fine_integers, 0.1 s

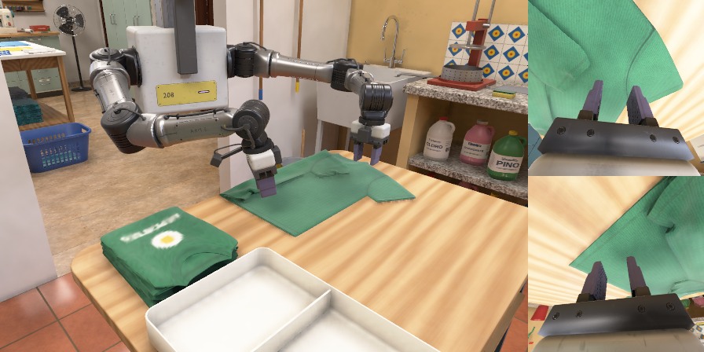R 637 21 72, 5 20 -98, -97 25 0, 34. L 597 365 74, 2 -3 -100, 91 42 1, 40. Base. Camera 1373 -365 482, -81 42 -42, 45 89 1
63730,2108,7202,-18168,23517,1900,3412,59712,36461,7438,16783,26184,-196,4007,0,0,0

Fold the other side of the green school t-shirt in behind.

65120,2550,6994,-17599,23616,2063,3412,61815,37137,7237,16349,26259,-348,3359,3,8,1
